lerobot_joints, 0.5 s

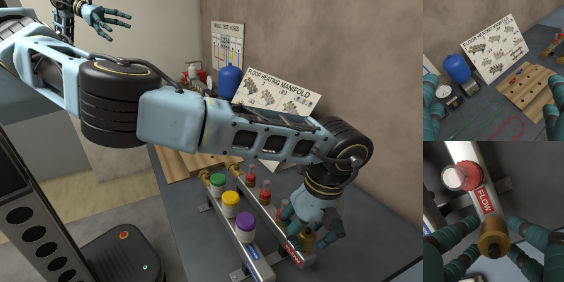R joints 25 83 -41 51 95 -75 5, 333 -701 112, 0 0 -100, 75 -66 0, 27, tips 19 -22 131, 19 22 131, -19 22 131, -19 -22 132. L joints 25 40 14 143 -93 89 -102, 398 154 449, 54 -72 -44, -84 -49 -24, 112, tips 19 66 131, 19 -66 131, -19 -66 131, -19 66 131. Torso joints 765. Base. Camera 24 -773 514, 56 63 -54, 73 -68 -4
{"right_j1.pos": 25.5, "right_j2.pos": 83.2, "right_j3.pos": -40.6, "right_j4.pos": 51.0, "right_j5.pos": 94.6, "right_j6.pos": -74.5, "right_j7.pos": 5.4, "right_grip.pos": 24, "right_thumb_x.pos": 18.8, "right_thumb_y.pos": -21.7, "right_thumb_z.pos": 131.4, "right_index_x.pos": 18.6, "right_index_y.pos": 21.8, "right_index_z.pos": 130.9, "right_middle_x.pos": -18.6, "right_middle_y.pos": 21.7, "right_middle_z.pos": 131.1, "right_ring_x.pos": -18.6, "right_ring_y.pos": -21.8, "right_ring_z.pos": 131.5, "left_j1.pos": 25.2, "left_j2.pos": 39.8, "left_j3.pos": 14.4, "left_j4.pos": 142.5, "left_j5.pos": -93.5, "left_j6.pos": 88.8, "left_j7.pos": -102.4, "left_grip.pos": 100, "left_thumb_x.pos": 18.6, "left_thumb_y.pos": 66.1, "left_thumb_z.pos": 131.0, "left_index_x.pos": 18.6, "left_index_y.pos": -66.2, "left_index_z.pos": 131.0, "left_middle_x.pos": -18.6, "left_middle_y.pos": -66.2, "left_middle_z.pos": 131.0, "left_ring_x.pos": -18.6, "left_ring_y.pos": 66.1, "left_ring_z.pos": 131.0, "t1.pos": 765.1, "forward.pos": 0.0, "left.pos": 0.0, "turn_left.pos": 0.0}

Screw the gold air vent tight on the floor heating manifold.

{"right_j1.pos": 26.1, "right_j2.pos": 82.6, "right_j3.pos": -40.4, "right_j4.pos": 50.4, "right_j5.pos": 93.9, "right_j6.pos": -75.0, "right_j7.pos": 9.0, "right_grip.pos": 8, "right_thumb_x.pos": 18.8, "right_thumb_y.pos": -10.7, "right_thumb_z.pos": 131.4, "right_index_x.pos": 18.6, "right_index_y.pos": 13.2, "right_index_z.pos": 130.9, "right_middle_x.pos": -18.6, "right_middle_y.pos": 13.0, "right_middle_z.pos": 131.1, "right_ring_x.pos": -18.6, "right_ring_y.pos": -11.4, "right_ring_z.pos": 131.5, "left_j1.pos": 25.2, "left_j2.pos": 39.8, "left_j3.pos": 14.4, "left_j4.pos": 142.5, "left_j5.pos": -93.5, "left_j6.pos": 88.8, "left_j7.pos": -102.4, "left_grip.pos": 100, "left_thumb_x.pos": 18.6, "left_thumb_y.pos": 66.1, "left_thumb_z.pos": 131.0, "left_index_x.pos": 18.6, "left_index_y.pos": -66.2, "left_index_z.pos": 131.0, "left_middle_x.pos": -18.6, "left_middle_y.pos": -66.2, "left_middle_z.pos": 131.0, "left_ring_x.pos": -18.6, "left_ring_y.pos": 66.2, "left_ring_z.pos": 131.0, "t1.pos": 765.1, "forward.pos": 0.0, "left.pos": 0.0, "turn_left.pos": 0.0}
